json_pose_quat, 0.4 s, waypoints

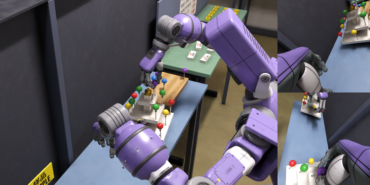R 489 12 269, -9 -15 -98, 50 85 -18, 17, tips 17 30 125, 24 61 126, 6 62 125, -10 43 55. L 489 360 216, 0 0 -100, -77 64 0, 42, tips 15 -18 124, 24 -75 126, 6 -75 126, -10 -41 66. Camera 50 1063 980, 36 -75 -55, -90 -44 2
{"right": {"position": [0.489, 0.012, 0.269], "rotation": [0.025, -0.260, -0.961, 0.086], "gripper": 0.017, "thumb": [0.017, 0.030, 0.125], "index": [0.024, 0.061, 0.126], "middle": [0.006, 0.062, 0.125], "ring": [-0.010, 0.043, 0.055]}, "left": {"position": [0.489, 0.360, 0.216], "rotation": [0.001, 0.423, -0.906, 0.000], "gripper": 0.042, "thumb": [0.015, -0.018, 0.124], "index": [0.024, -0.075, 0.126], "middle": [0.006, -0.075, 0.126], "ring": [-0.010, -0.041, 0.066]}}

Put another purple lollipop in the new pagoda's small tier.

{"right": {"position": [0.490, 0.013, 0.260], "gripper": 0.002, "thumb": [0.019, 0.040, 0.122], "index": [0.023, 0.056, 0.124], "middle": [0.006, 0.059, 0.124]}, "left": {"index": [0.024, -0.076, 0.126], "ring": [-0.010, -0.041, 0.065]}}
